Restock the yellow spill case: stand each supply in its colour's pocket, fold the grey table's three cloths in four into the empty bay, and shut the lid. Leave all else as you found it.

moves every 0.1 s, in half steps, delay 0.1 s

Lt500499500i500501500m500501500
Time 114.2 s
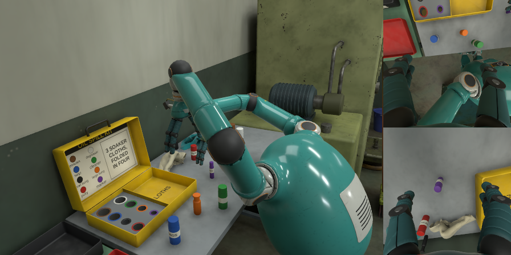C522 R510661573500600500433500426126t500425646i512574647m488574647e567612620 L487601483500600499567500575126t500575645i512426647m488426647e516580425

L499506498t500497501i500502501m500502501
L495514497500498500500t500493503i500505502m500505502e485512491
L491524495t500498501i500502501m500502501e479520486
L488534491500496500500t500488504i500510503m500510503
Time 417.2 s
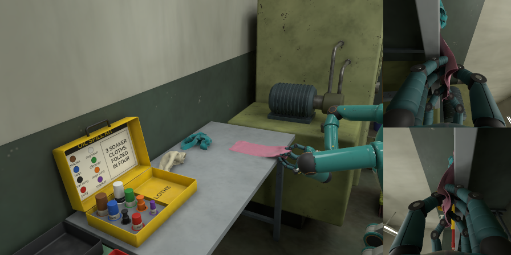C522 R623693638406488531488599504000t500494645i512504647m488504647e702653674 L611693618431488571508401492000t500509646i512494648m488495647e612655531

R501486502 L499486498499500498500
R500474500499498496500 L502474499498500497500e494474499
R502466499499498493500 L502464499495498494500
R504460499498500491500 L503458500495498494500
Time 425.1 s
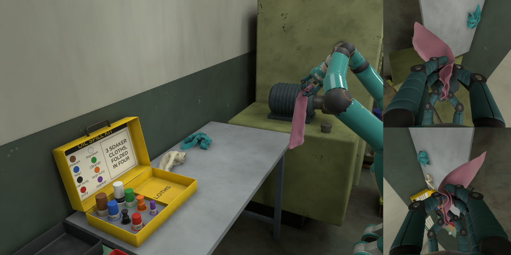C522 R639598622436576510567562458000t500494645i512504647m488503647e721584667 L627598603461577551433439542000t500507645i512494648m488495647e621582510

B511518500
B512520500
B513522500
B514524500
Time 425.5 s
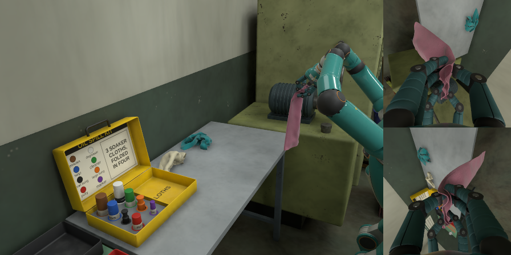C522 R630598618436576510567562458000t500494645i512504647m488503647e712584663 L618598599461577551433439542000t500507645i512494648m488495647e612582505

B515525500
B516527500
B517529500
B518530501
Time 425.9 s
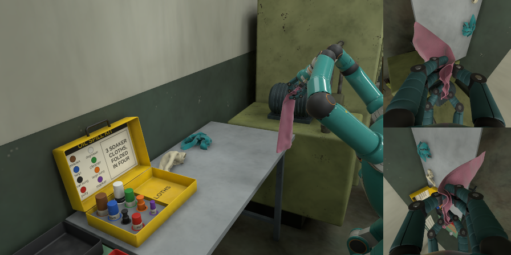C522 R619598612436576510567562458000t500494645i512504647m488503647e700584656 L606598593461577551433439542000t500507645i512494648m488495647e600582499

B519531501
B520533500
B520534500
B520535500
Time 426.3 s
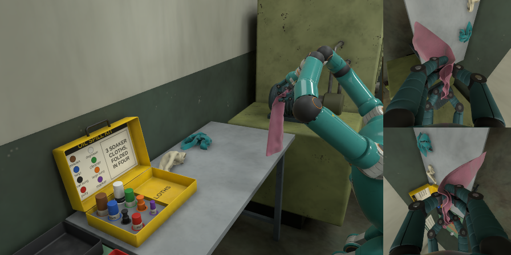C522 R604598604436576509567562458000t500494645i512504647m488503647e685584648 L591598585461577551433439542000t500507645i512494648m488495647e585582491

B521536500
B522537500
B523538500
B523538500
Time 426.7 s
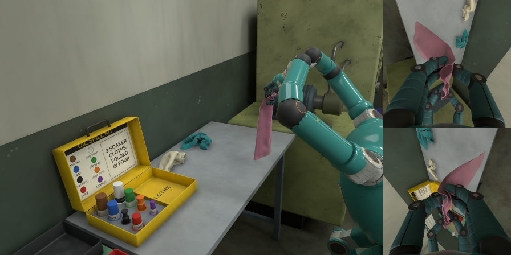C522 R587598596436576509567562458000t500494645i512504647m488503647e668584640 L575598576461577551433439542000t500507645i512494648m488495647e568582482

R498500501 B524539500
B524539500
B524540500
B523540501
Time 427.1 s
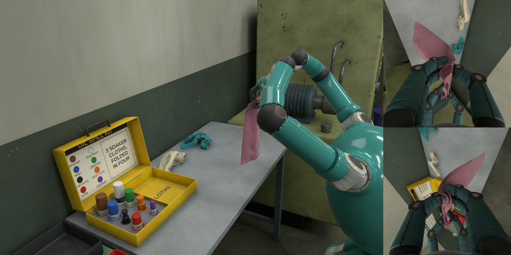C522 R569598586436576509567562458000t500494645i512504647m488503647e650584630 L557598567461577551433439542000t500507645i512494648m488495647e550582473

B523540501
B523540500
B524540500
B524539500
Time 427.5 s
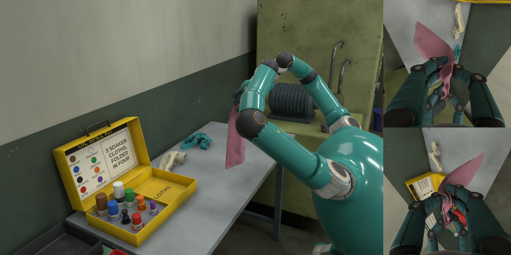C522 R551598577436576509567562459000t500494645i512504647m488503647e632584621 L538598557461577551433439542000t500507645i512494648m488495647e532582463

B523538500
B522538500
B522537500
B522536500
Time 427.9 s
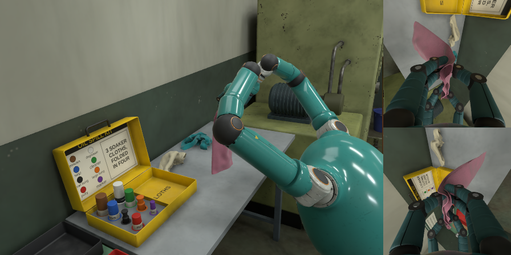C522 R533598567436576509567562459000t500494645i512504647m488503647e614584612 L521598548461577551433439542000t500507645i512494648m488495647e515582454

B521535500
B520534500
B519533501
B519531501
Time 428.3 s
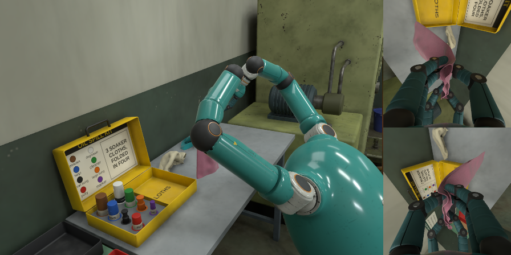C522 R517598559436576509567562459000t500494645i512504647m488503647e598584604 L505598540461577551433439542000t500507645i512494648m488495647e499582446

B518530500
B517528500
B516527500
B515525500
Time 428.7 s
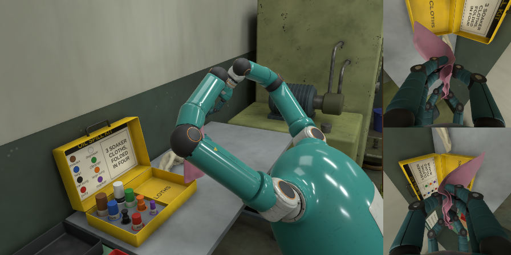C522 R503598552436576509567562459000t500494645i512504647m488503647e585584597 L491598533461577551433439541000t500507645i512494648m488495647e486582439

B513523500
B512521500
B512519500
B511517500
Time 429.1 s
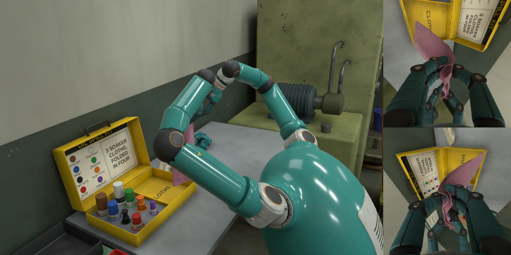C522 R493598547436576509567562459000t500494645i512504647m488503647e575584592 L481598527461577551433439541000t500507645i512494648m488495647e476582434

B509515500
B507513500
B506510500
B505508500
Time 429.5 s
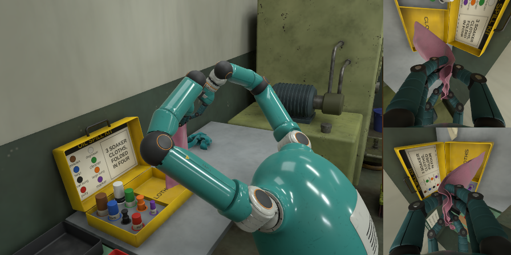C522 R486598543436576509567562459000t500494645i512504647m488503647e569584589 L474598524461577551433439541000t500507645i512494648m488495647e470582431

B504506500
B503504500
hold
hold
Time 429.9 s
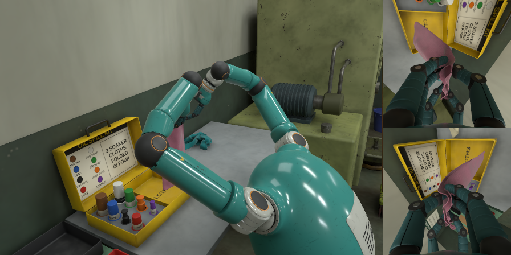C522 R484598542436576509567562459000t500494645i512504647m488503647e567584588 L472598523461577551433439541000t500507645i512494648m488495647e468582430

hold
R500500500 L500500500
hold
hold
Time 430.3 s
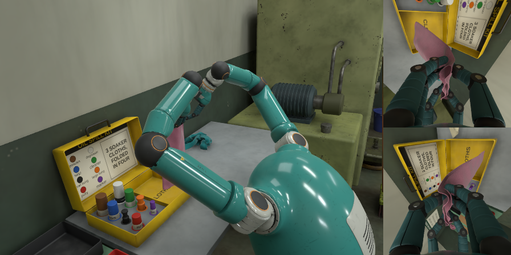C522 R484598542436576509567562459000t500494645i512504647m488503647e567584588 L472598523461577550433439541000t500507645i512494648m488495647e468582430

hold
hold
hold
hold
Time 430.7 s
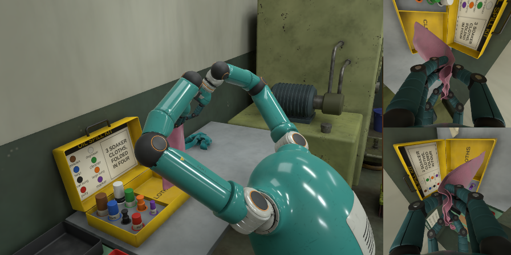C522 R484598542436576509567562459000t500494645i512504647m488503647e567584588 L472598523461577551433439541000t500507645i512494648m488495647e468582430

hold
hold
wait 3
R501506502 L500504500
R500512500499500498500 L500512500499500498500
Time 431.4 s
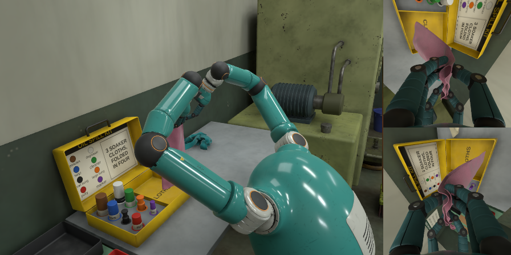C522 R484599542436576509567562459000t500494645i512504647m488503647e567584588 L472599523461577551433439541000t500507645i512494648m488495647e468582430

R500522500498500497500 L499522498498500497500
R500530500498500497500 L500532497498500497500t500468479
R500536500498500497500 L500536497498500497500
R500538497498500494500 L499536498498500497500
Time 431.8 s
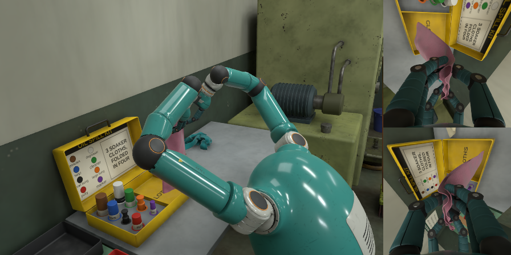C522 R484606542438578508568559458000t500494645i512504647m488503647e567587589 L472606523463579549431441543000t500507645i512494648m488495647e466584429

R500538497498500494500 L498536497498500497500
R499538498496500495500 L498538497496500495500
R500536500 L499538498496500495500
R498536501498502497500 L497534500498500497500
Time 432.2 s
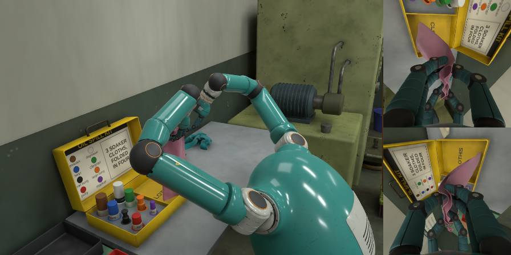C522 R484613541440580507570557457000t500494645i512504647m488503647e566590591 L472613522465581547430444544000t500507645i512494648m488495647e464588429

R492530503496500495500e498506504 L494528502498500497500e497506500
R486524508496500495500 L487524506496498498500
R482518512 L480518511496498498500
R477514516496500498500 L477514516498500497500
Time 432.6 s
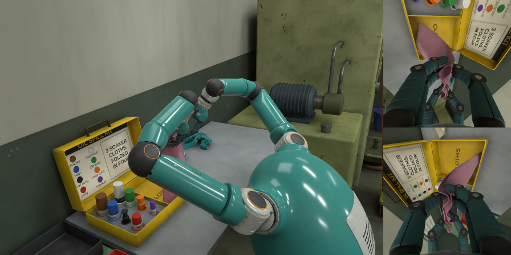C522 R481619543442581505571554455000t500494645i512504647m488503647e565591592 L469619524466583544428446545000t500507645i512494648m488495647e463589430

R472512520496498498500 L472510517498500497500
R471510521 L469510519
R471508518499500498500 L469510519497500500500
R472508517498500497500 L472508517
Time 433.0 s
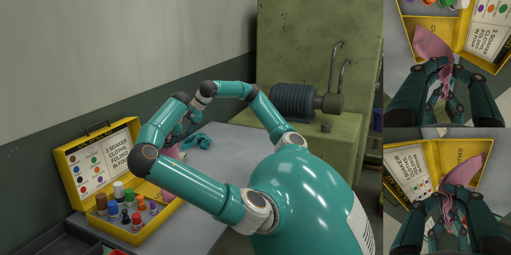C522 R475621547443582503573552455000t500494645i512504647m488503647e562594593 L463621528467584543428448546000t500507645i512494648m488495647e461592433

R472508520 L472508517499500498500
R471508521 L469508519499498498500
R469510519498500501500 L469508519499498498500e500502513
R469510519497500500500 L469508519
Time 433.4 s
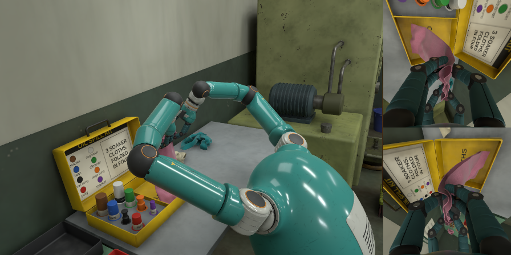C522 R469623551444583502573550454000t500494645i512504647m488503647e559596592 L457624532468585541427450546000t500507645i512494648m488495647e461593437

R471508521 L469506519500500500500
R469508519e489504496 L469508519
R469508519498498501500e489502496 L471508518499500498500
R471506518497498500500 L471508518
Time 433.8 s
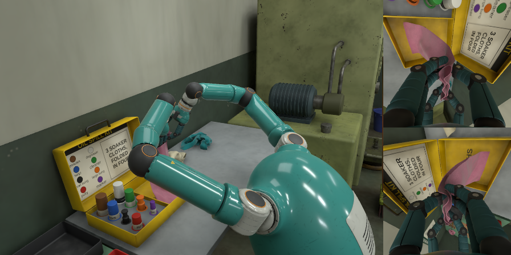C522 R462625555445583501574549454000t500494645i512504647m488503647e556598592 L450625536468586541426451546000t500507645i512494648m488495647e460595440

R472510520 L471510518
R475514517 L474514515497500500500
R485508510 L483508508
R495502504 L494502502
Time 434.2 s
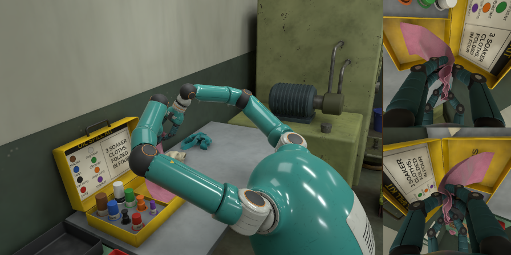C522 R457628558445584500574549454000t500494645i512504647m488503647e553600591 L445628539469586540426452547000t500507645i512494648m488495647e460597444

hold
hold
hold
hold
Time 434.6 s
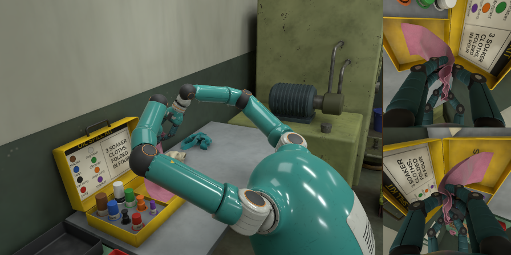C522 R457628558445583500574549454000t500494645i512504647m488503647e553600591 L445628539469586540426452547000t500507645i512494648m488495647e460597444

hold
hold
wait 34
R497504502 L496504501
R492510506499500498500 L492510503
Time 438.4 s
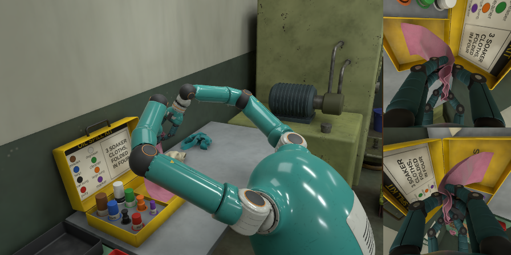C522 R457628558445583500574549454000t500494645i512504647m488503647e553600591 L445628539469586540426452547000t500507645i512494648m488495647e460597444

R486520508 L486520508
R480528511 L479528512
R477532513 L476532514
R477532516498500501500 L477532513499498498500
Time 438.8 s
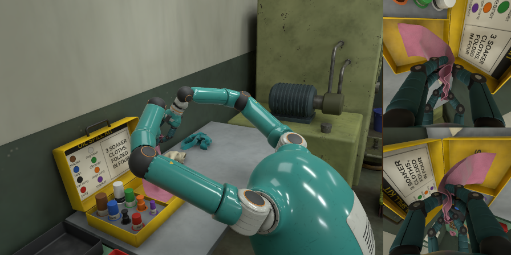C522 R453632560446584499574548454000t500494645i512504647m488503647e550603591 L441633541469586540426452547000t500507645i512494648m488495647e458600446

R477534516497500500500 L477532513
R477532516 L476532514498500501500
R476534514 L474534513
R477532513498500501500 L476532511e497512512
